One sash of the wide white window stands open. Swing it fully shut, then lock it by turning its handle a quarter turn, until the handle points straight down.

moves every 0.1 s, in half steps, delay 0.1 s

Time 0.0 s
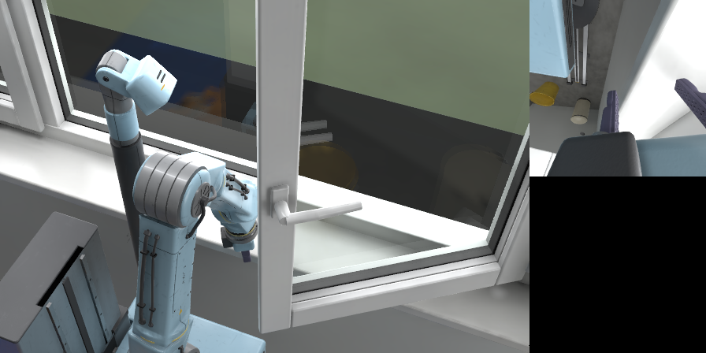C547 R490823485509599505489496599072e464709435

hold
R490484512503510504500
R474458530508524507500
R461440539510534508500
R458436533508536511500
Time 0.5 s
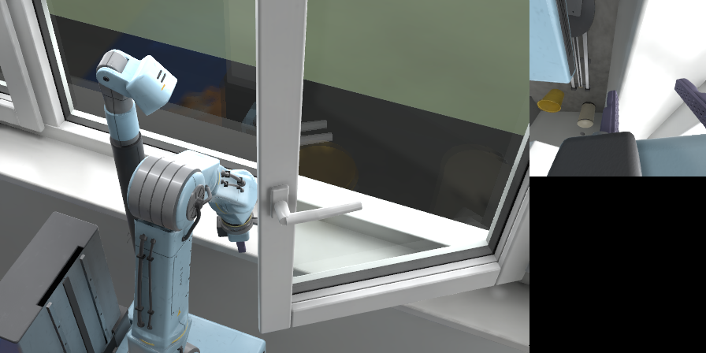C547 R486817489507599508502492600072e462708433

R457432527509534514500
R455430520511534514500
R455428511509534514500
R456426505510534516500
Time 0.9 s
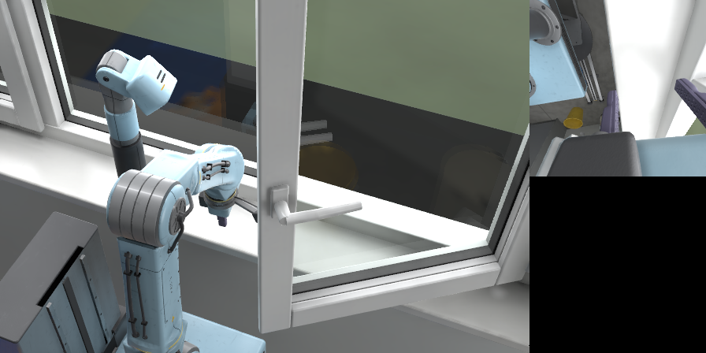C547 R475799495499599515533486593072e454706421

R460426496510532518500
R460424486508532519500
R463426479508532519500
R466426472508532521500
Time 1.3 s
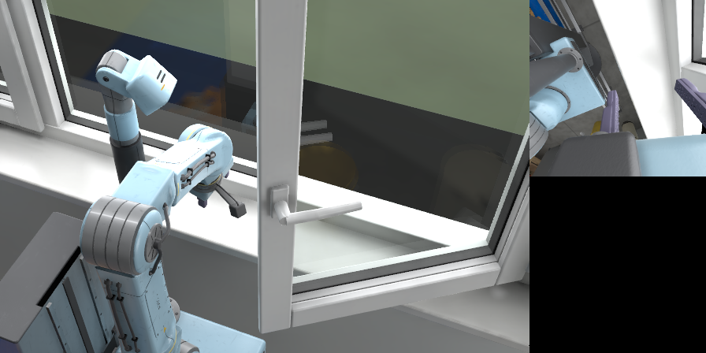C547 R468784493492597523554485583072e449706411

R468428464508532521500
R471428457508532521500e466514427
R476434452506530521500e469518429
R479438447506530521500
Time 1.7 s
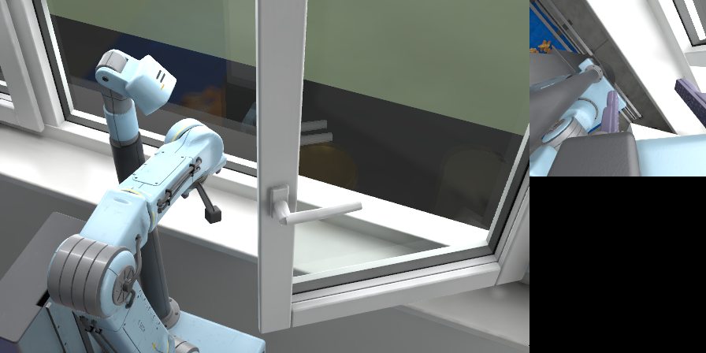C547 R461768485484593532575490566072e440708395

R480442441506530521500
R483446438509530523500
R487450437509530523500
R489458437507528523500
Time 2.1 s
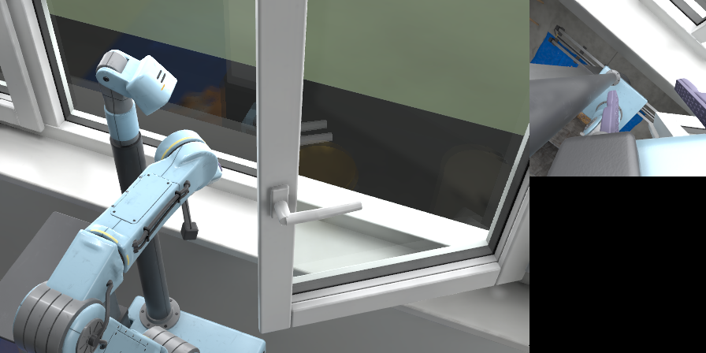C547 R457756471478587543589500546072e431714379

R490462435507530525500
R492466434509528525500
R492468434509528525500
R495472436507526525500
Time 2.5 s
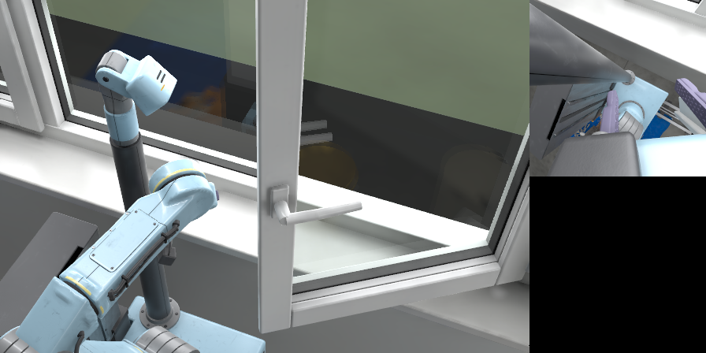C547 R454747457473579554595515526072e422723367

R495476438509526525500
R498480441510526527500
R498480443510524527500
R501480447510522527500
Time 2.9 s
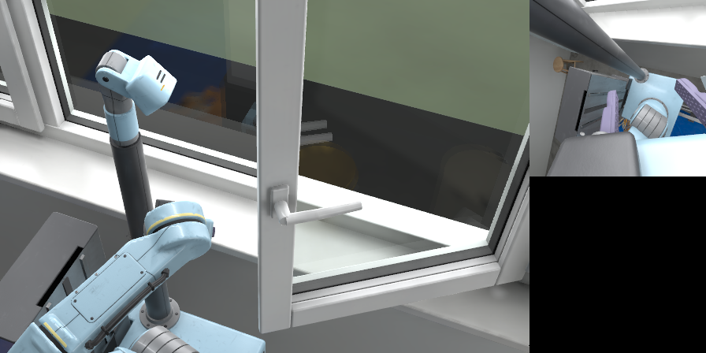C547 R453742443470569566594533508072e413732358

R502482451510522529500
R505482454512522528500
R508482458512520528500
R510480459512518528500
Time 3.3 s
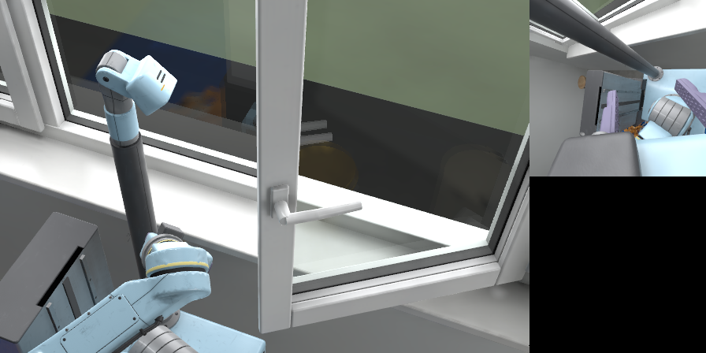C547 R454738432469556577585552496072e406739354

R515478462512518528500
R517476464512518528500
R521474465512518530500
R526472468512516530500
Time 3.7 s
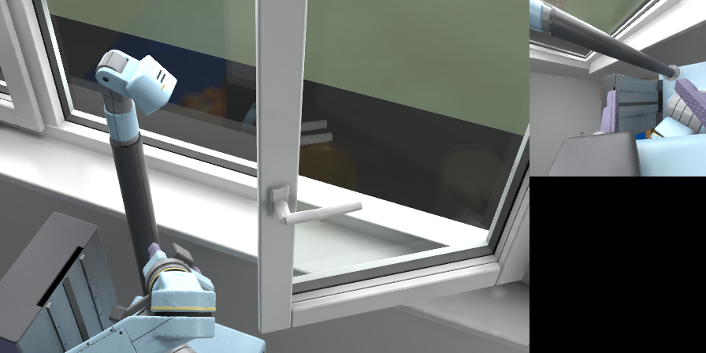C547 R457733424470542586571570491072e403743353

R530470469512516530500
R535468472512516528500
R539466473512516528500
R546464474512516528500
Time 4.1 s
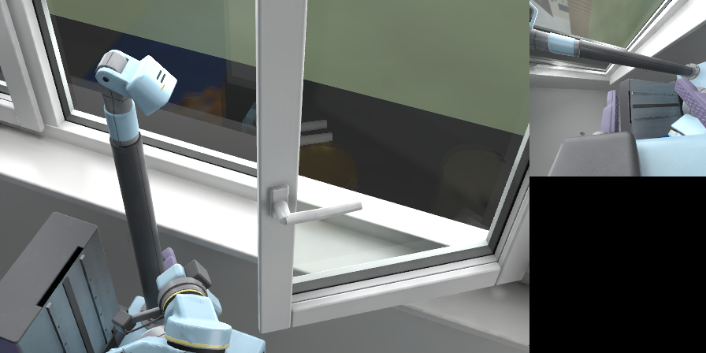C547 R464726417473527593552585491072e403741355

R554462474512516530500
R559460478512516530500
R565458480512518528500
R570456483512518528500
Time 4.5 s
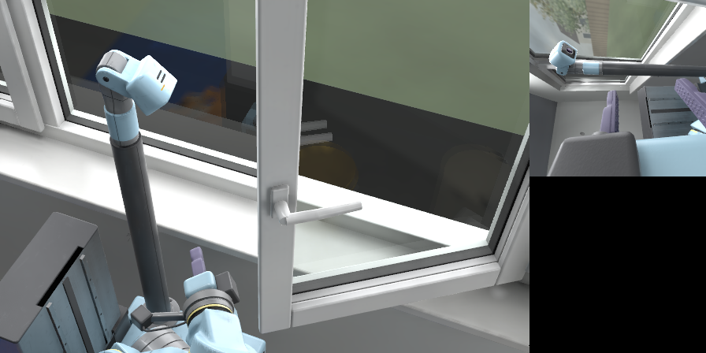C547 R476717412481512597531595494072e407734359

R581454487512520528500
R592452489510522529500
R591454495508520527500
R584460501504518522500
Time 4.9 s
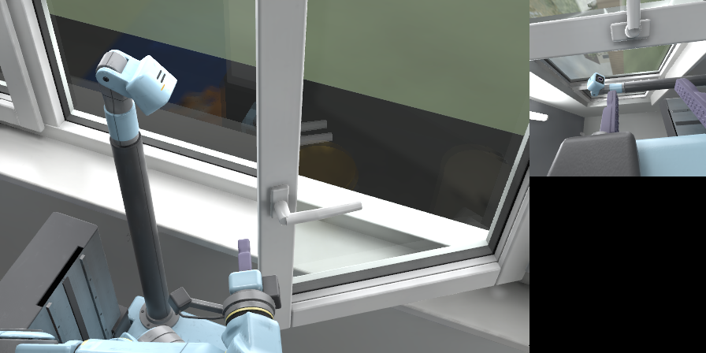C547 R495707408495502600509600498072e417724368

R560472504503514514500
R525488503
hold
hold
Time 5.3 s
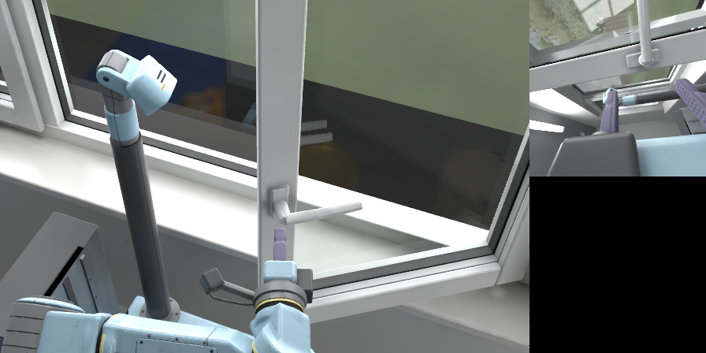C547 R505702409503500600500600500072e426717376

R505502503500498502485
R525512513500492502500
R551522528500486500472e563484499
R563524538500482500500
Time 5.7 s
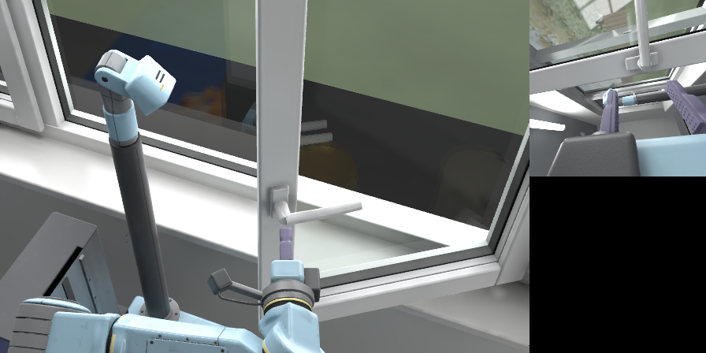C547 R510705412497500600500600500048e433715376

R560522543500482500500
R555522548500482500500
R550520555500482500500e574488521
R539516561500484500500e562486532
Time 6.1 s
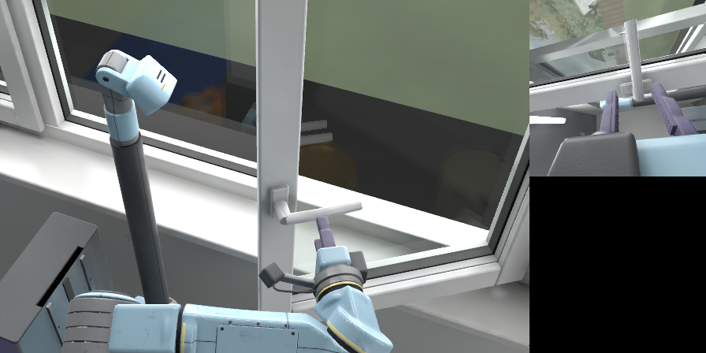C547 R521709421484500599500600500043e446713376

R528514566500488500500
R516512558500494500500
R505508546500498500493
R501504533
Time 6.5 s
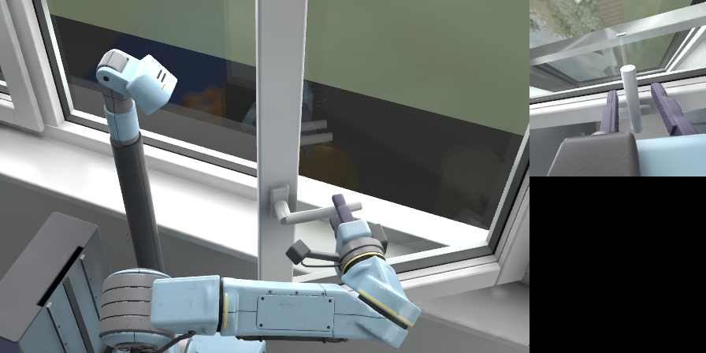C547 R527712434476500597500600500043e457711383

R498502521500500500479
R498506511
R498508502500500500460
R500506500500500500460
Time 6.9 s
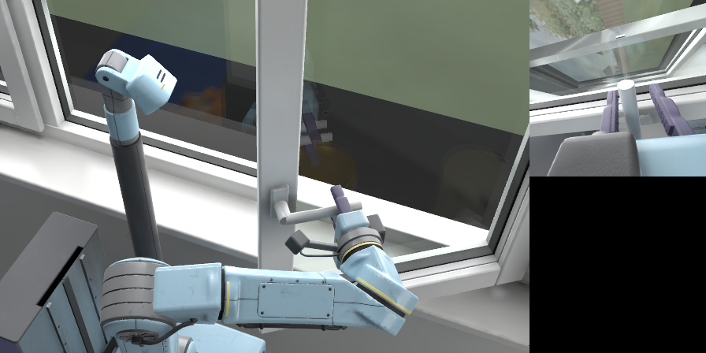C547 R527713438476500597500600500036e457710386

hold
hold
hold
R493496526500508500500e481496514
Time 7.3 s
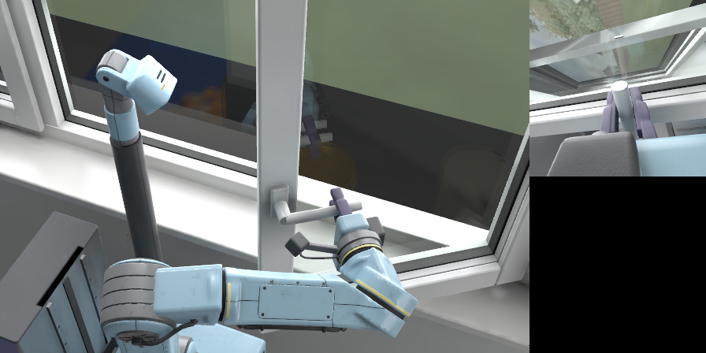C547 R527714438476500597500600500016e457710386

R485498556500516500500e462496516
R482498581500520500500e457498507
R482498590500520500500e456498505
R488498590500522500500e459498511
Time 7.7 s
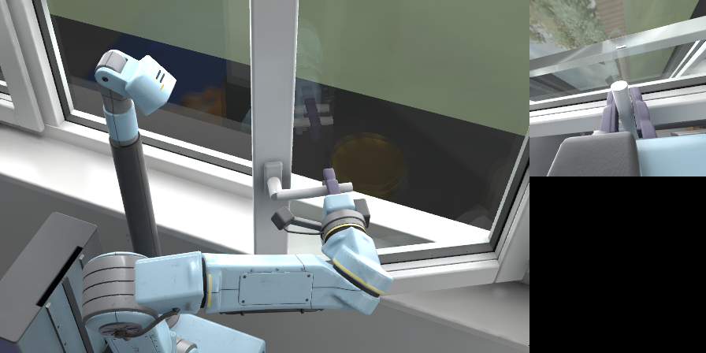C547 R524714450489500599500600500016e451709388

R491498594500524500500e466498513
R496498597500524498500e475498515
R498498600498524498500e484498520
R504498599498524500500e493496524
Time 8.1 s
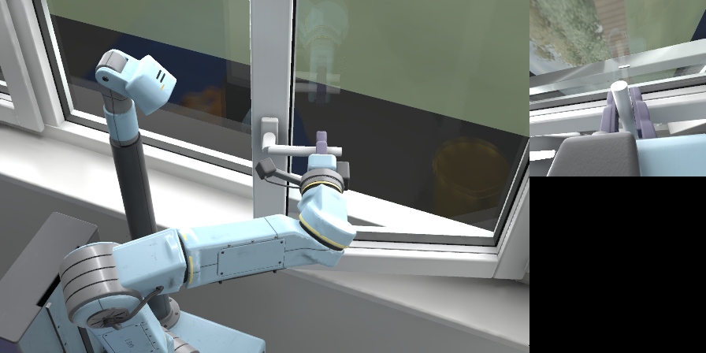C547 R523714472507500600500600500016e444709391

R508498598500526500500e502494528
R512498585500522500500e508494527
R511498571500518500500
R509498553498514500500
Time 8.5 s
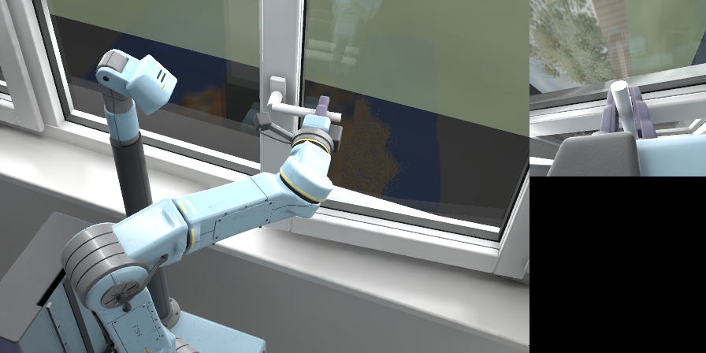C547 R526714492526500597500600500016e444707398

R507498542498512500500
R504498530500508500500
R503498522500506500500
R499498516
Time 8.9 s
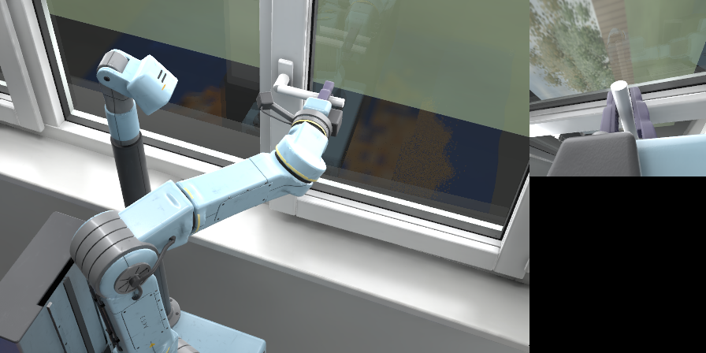C547 R529714501534500594500600500016e447707403

R499498516500502500500
R499498515498502500500
R499498513
R499498513500500500500
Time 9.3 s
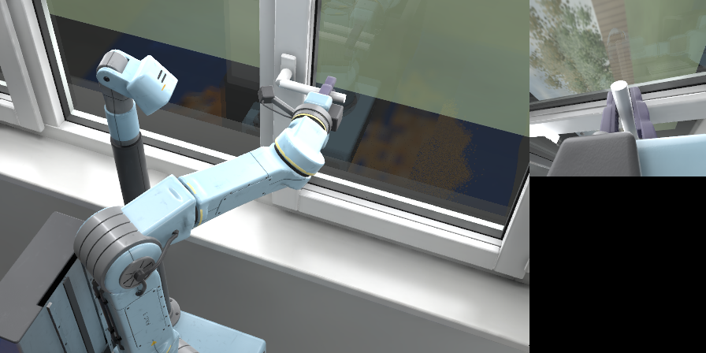C547 R530714504537500593500600500016e448706405

R499498515
R501498516
hold
hold
R502512512505500513500
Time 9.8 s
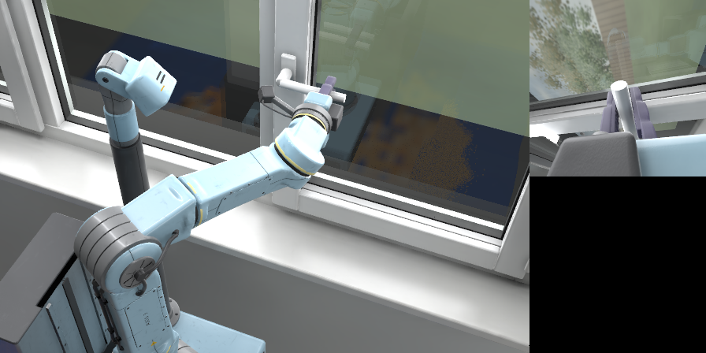C547 R530714504537500593500600500016e448706405

R504524509510500529500
R504538509514500540500
R500546510515500544500
R496548511515498544500
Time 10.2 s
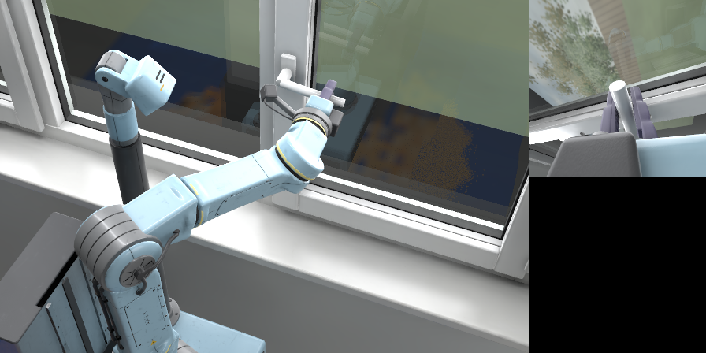C547 R530718504537499593479597509017e448706406

R495548513513498544500
R491546514513498544500
R487546515513498542500
R483544518513498542500
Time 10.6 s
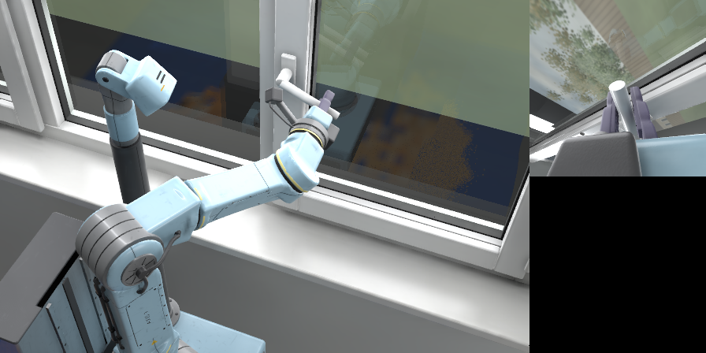C547 R529724504537499593457588519017e449706406

R479544519513498542500
R475542519513498542500
R473538520513496542500
R470536523512496540500
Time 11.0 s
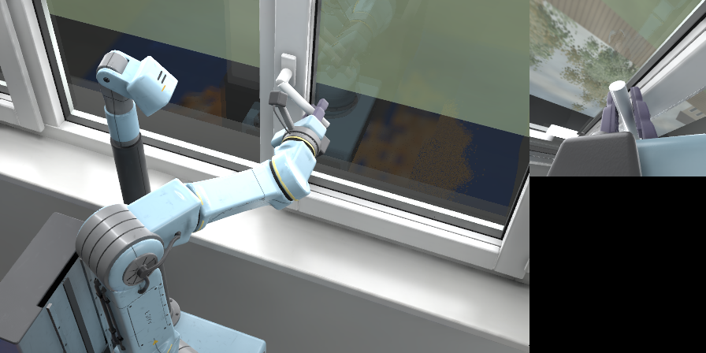C547 R525730505538499593432568528017e448706406

R468532523514496540500
R464530524515496542500e505500497
R460526525515496542500
R459522527514496540500
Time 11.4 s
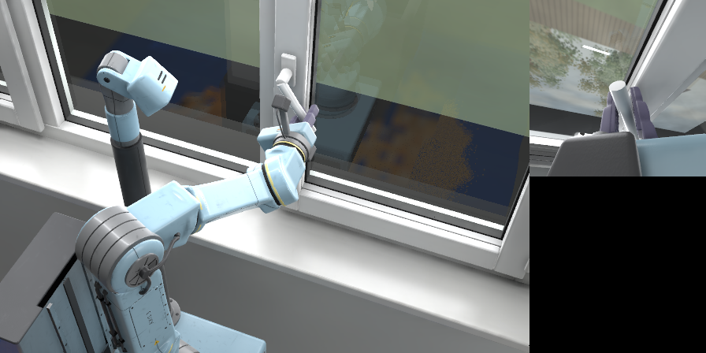C547 R522734507538499592419547534017e448706405

R457518527514496540500
R457514527514496538500
R456510525513496532500
R460504525510496529500
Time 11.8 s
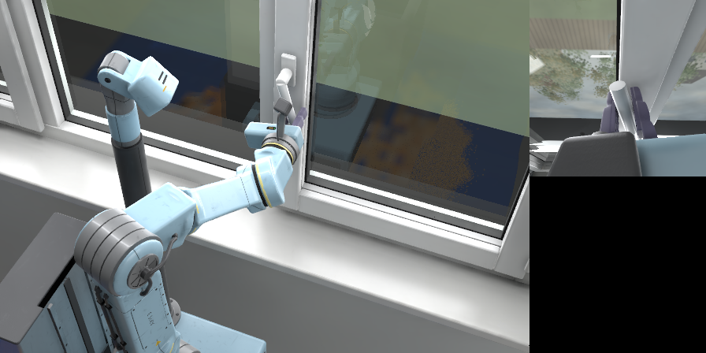C547 R517737509538500592410521537017e448706404

R462502524509496525500
R464498524509498523500
R466498523508498521500
R468496521508496517500
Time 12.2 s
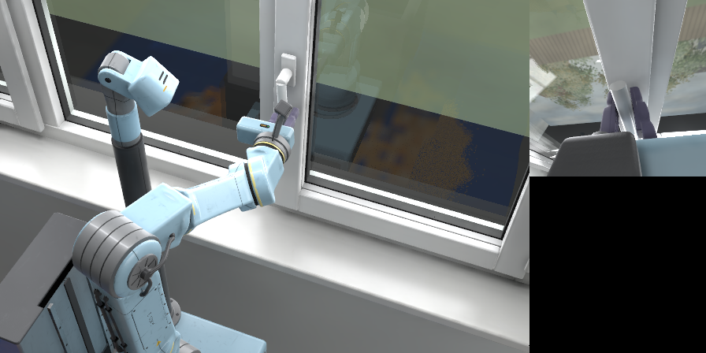C547 R513738510538501593408504538016e447707404

R470494521507496515500
hold
hold
R491496508502498500515
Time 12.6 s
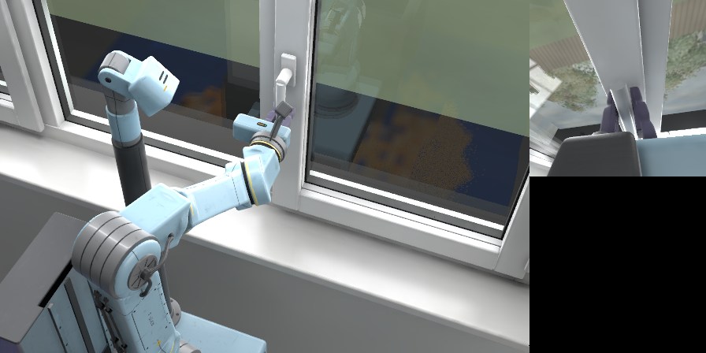C547 R512738511538501593407497538016e447707403

R502500500499498494522
R504500499
R504502499
hold
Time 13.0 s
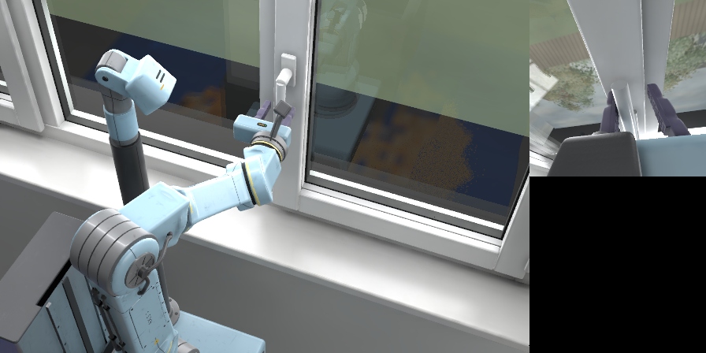C547 R512738511537500593407500537039e447706404

R499502494500500500533
R492500471
R482500444e478508445
R474500422e467516421
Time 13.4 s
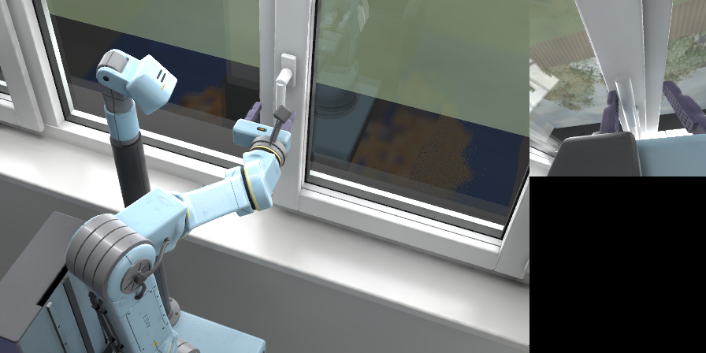C547 R511738507537500593407500537064e446707401

R471500410e460526406
R471500412
R473500420
R481500441
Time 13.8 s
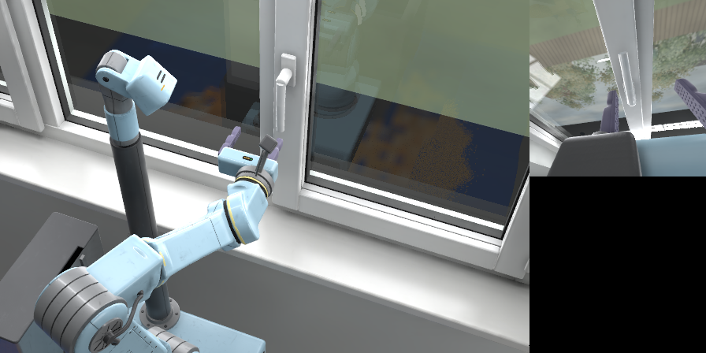C547 R505738488537500593407500537072e438712383

R489500466
R498500488
R497500496
hold
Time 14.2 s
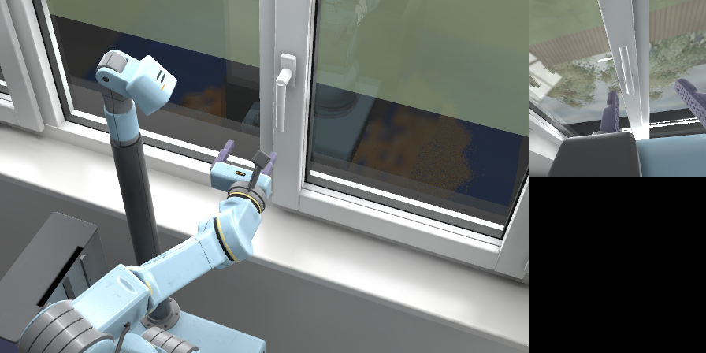C547 R502738481537500593407500537072e434716372

hold
hold
hold
hold
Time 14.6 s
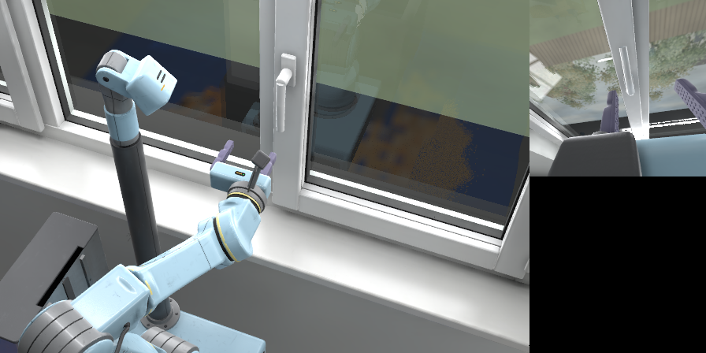C547 R502738481537500593407500537072e434716372

hold
hold
hold
hold
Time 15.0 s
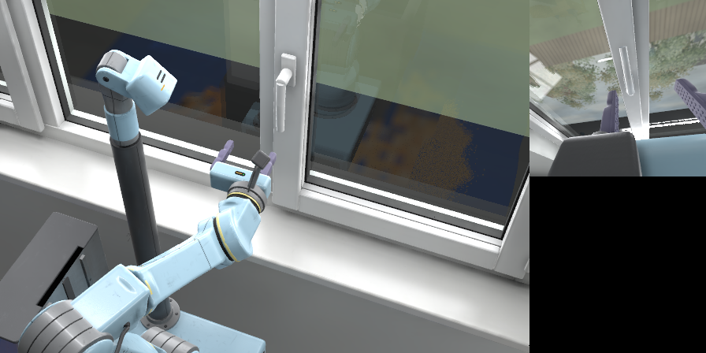C547 R502738481537500593407500537072e434716372

done
